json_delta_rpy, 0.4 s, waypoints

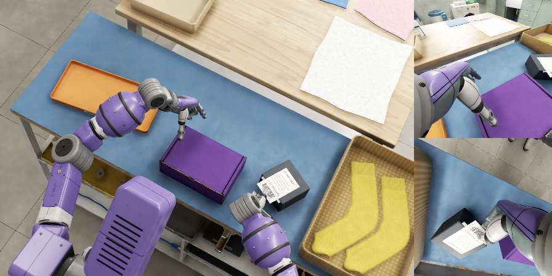R 624 -224 857, 92 -15 -35, -32 19 -93, 0, tips 15 36 124, 16 55 126, 7 43 74, -10 40 66. L 687 75 920, -23 -41 -88, -97 19 16, 72, tips 15 12 123, 15 -106 124, 6 -44 74, -10 -40 66. Base. Camera -120 -275 2560, 43 16 -89, 47 -88 7

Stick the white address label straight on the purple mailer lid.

{"right": {"position": {"x": 0.2, "y": -0.1, "z": 12.5}, "thumb": {"thumb_x": 1.5, "thumb_y": 10.5, "thumb_z": -3.3}, "index": {"index_x": 2.4, "index_y": -12.0, "index_z": -4.3}, "middle": {"middle_x": 0.0, "middle_y": 0.0, "middle_z": -1.0}, "ring": {"ring_x": -0.1, "ring_y": 0.7, "ring_z": -0.7}}, "left": {"thumb": {"thumb_x": 0.0, "thumb_y": 0.3, "thumb_z": 0.2}, "index": {"index_x": 0.0, "index_y": -0.1, "index_z": 0.4}, "middle": {"middle_x": 0.2, "middle_y": 0.1, "middle_z": 0.0}, "ring": {"ring_x": 0.2, "ring_y": -0.1, "ring_z": -0.3}}, "base": {"forward": 0.0, "left": 0.1, "turn_left": 0.0}}
